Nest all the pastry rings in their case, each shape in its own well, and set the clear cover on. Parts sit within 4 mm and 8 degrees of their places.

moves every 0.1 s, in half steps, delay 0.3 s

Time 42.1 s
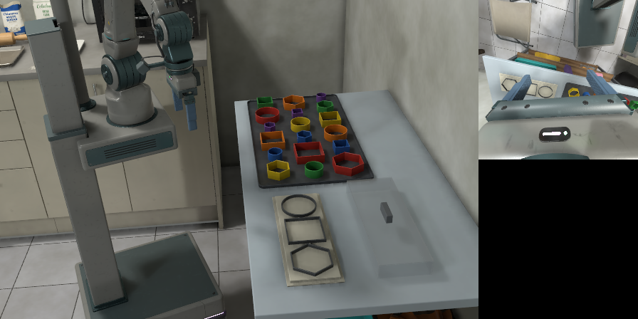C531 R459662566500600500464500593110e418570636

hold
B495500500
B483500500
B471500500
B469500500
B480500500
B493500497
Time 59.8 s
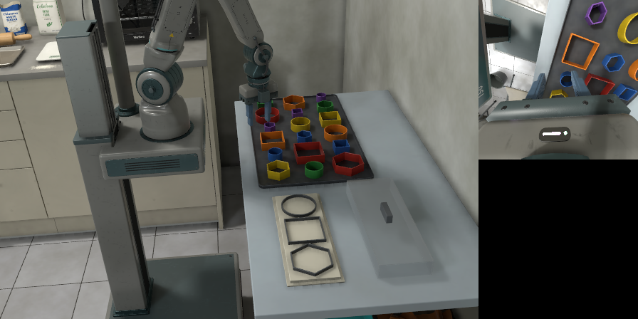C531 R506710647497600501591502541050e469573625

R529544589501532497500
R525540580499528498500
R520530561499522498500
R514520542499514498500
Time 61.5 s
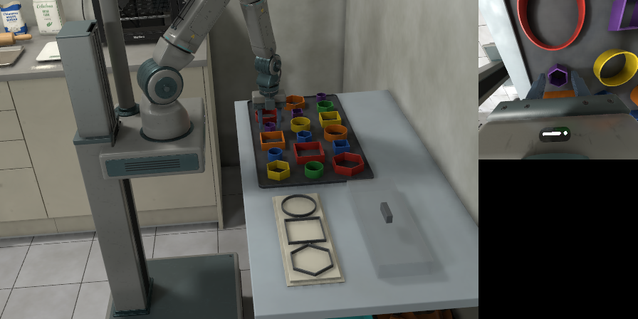C531 R515733678500600499600500504050e493592656

hold
hold
hold
R500500500500500500497
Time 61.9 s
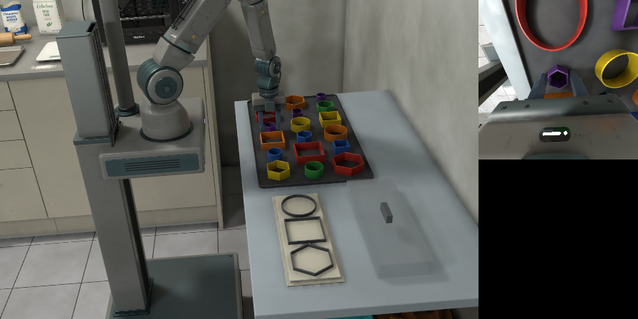C531 R515734678500600500600500504035e493593657

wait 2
R500480500e492486481
R501456497
R500438490
R501434480
R504440459
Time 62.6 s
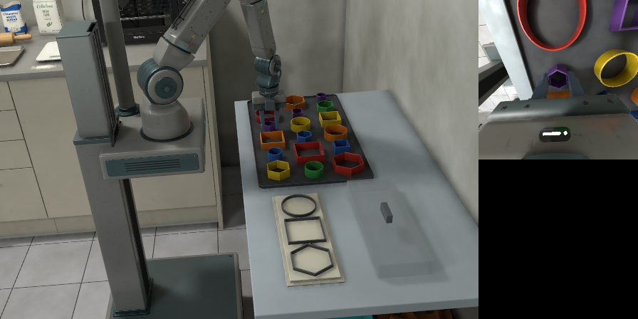C531 R515731678500600500600500504036e493592656

R506452438
R507468413
R510480397
R511490384
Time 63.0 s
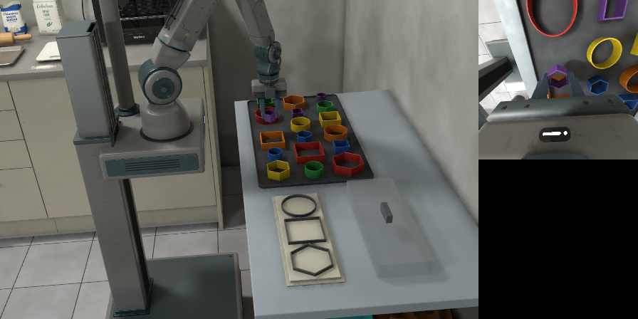C531 R515719672500600499600500504036e485583647

R511496381e495494428
R510500380e495498428
R512500378
R510500380
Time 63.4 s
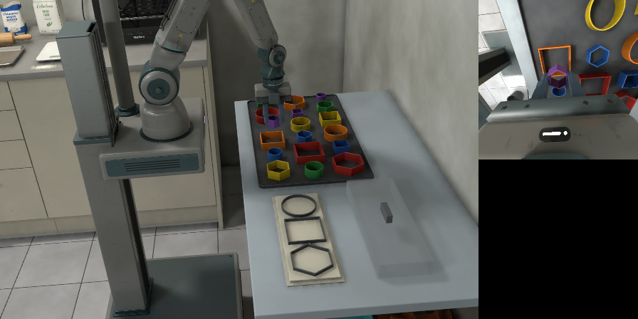C531 R518715651500600500600500504036e481579634

R510500380
R510500380
R513500380500502500500
R511500381
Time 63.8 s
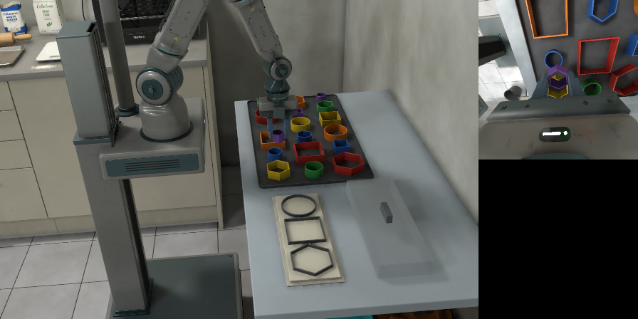C531 R520715627500600500600500504036e480579620

R510500380500500500500e491514429
R510500380
R510500380
R513500380
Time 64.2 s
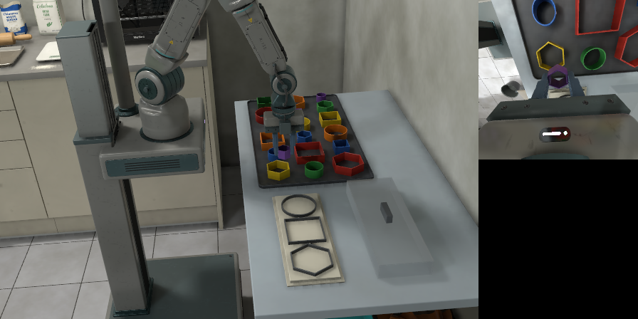C531 R523715602500600500600500504036e478581607

R513500380
R510500380
R510500380e489532437
R510500380
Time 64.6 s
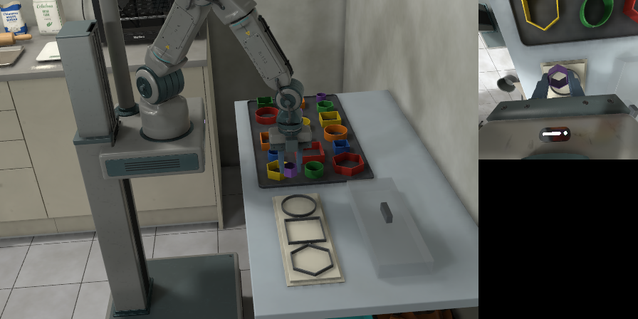C531 R525715578500600500600500504036e477584593

R510500380
R511500381
R511502381
R511502381e498550441
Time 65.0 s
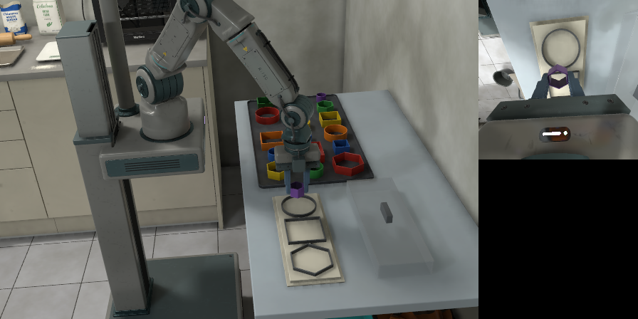C531 R528715553500600500600500504036e475591581

R511504381e498556441
R510510387
R510518397
R507526425
